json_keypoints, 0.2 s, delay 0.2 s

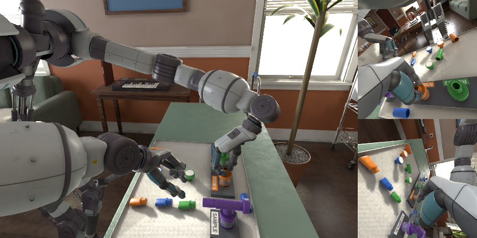R 630 -238 148, 64 -1 -77, 1 100 0, 24, tips 21 27 153, 22 89 155, 9 54 93. L 772 -80 99, 0 0 -100, 91 42 0, 15, tips 21 -40 153, 30 -75 154, 6 -75 154. Base. Camera 702 -713 592, -14 89 -43, 99 14 -3
{"right": {"points": [553.2, -237.3, 239.7, 630.2, -260.3, 147.8, 630.5, -215.9, 147.7], "thumb": [21.0, 26.7, 153.2], "index": [22.2, 88.9, 154.9], "middle": [8.8, 54.2, 92.8]}, "left": {"points": [772.2, -79.5, 219.1, 787.9, -72.6, 99.1, 756.2, -87.4, 99.2], "thumb": [21.0, -39.7, 152.9], "index": [29.9, -75.2, 154.4], "middle": [5.6, -74.8, 154.3]}, "base": [0.0, 0.0, 0.000]}

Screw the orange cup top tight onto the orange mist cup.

{"right": {"points": [553.3, -237.3, 239.5, 630.2, -260.4, 147.6, 630.5, -215.7, 147.6], "thumb": [21.0, 26.7, 153.3], "index": [22.2, 88.3, 155.0], "middle": [8.8, 54.3, 92.3]}, "left": {"points": [770.5, -80.4, 219.0, 787.7, -62.5, 99.0, 753.6, -98.3, 99.0], "thumb": [21.0, -32.7, 152.6], "index": [29.5, -83.5, 154.4], "middle": [5.5, -83.8, 154.3]}, "base": [0.0, -0.1, 0.000]}
